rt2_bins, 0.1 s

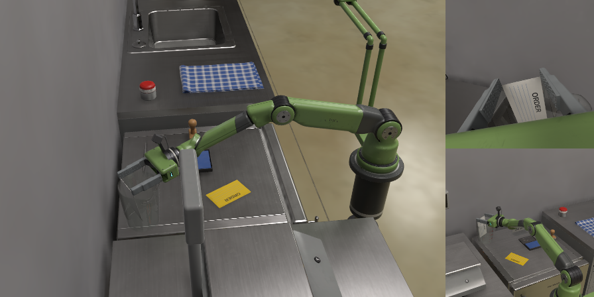R 778 94 165, 88 46 -13, 47 -88 0, 76. Camera 630 1188 1083, -9 -80 -60, -99 12 -1

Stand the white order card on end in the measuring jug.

0 128 128 127 128 128 128 72
